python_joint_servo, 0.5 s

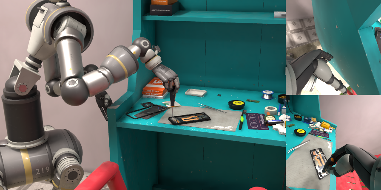R joints -1 57 46 134 39 -92 80, 515 -482 872, 23 11 -97, 44 -90 0, 14, tips 14 25 104, 20 53 106, 5 49 105, -9 37 47, -18 35 43. L joints 33 -1 -69 120 0 -86 132, 356 -233 727, -15 -90 -41, -48 -30 83, 81, tips 13 10 103, 18 -89 104, 3 -89 105, -11 -90 102, -24 -88 86. Torso joints 112. Camera -229 -1834 1407, 39 86 -34, 90 -43 -3
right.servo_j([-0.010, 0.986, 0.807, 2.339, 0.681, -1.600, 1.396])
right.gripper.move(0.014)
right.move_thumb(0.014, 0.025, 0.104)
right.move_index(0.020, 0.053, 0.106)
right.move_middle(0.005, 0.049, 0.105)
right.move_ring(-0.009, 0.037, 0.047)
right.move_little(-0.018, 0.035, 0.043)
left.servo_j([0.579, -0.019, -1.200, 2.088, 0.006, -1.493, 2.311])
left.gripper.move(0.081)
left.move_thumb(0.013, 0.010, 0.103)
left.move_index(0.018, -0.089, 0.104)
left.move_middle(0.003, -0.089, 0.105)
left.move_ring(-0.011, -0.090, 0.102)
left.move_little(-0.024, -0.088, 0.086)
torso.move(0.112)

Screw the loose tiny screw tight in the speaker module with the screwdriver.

right.servo_j([-0.118, 0.963, 0.993, 2.100, 1.272, -1.231, 0.376])
right.gripper.move(0.000)
right.move_thumb(0.016, 0.035, 0.102)
right.move_index(0.018, 0.043, 0.102)
right.move_ring(-0.009, 0.037, 0.046)
left.servo_j([0.579, -0.019, -1.200, 2.087, 0.007, -1.492, 2.311])
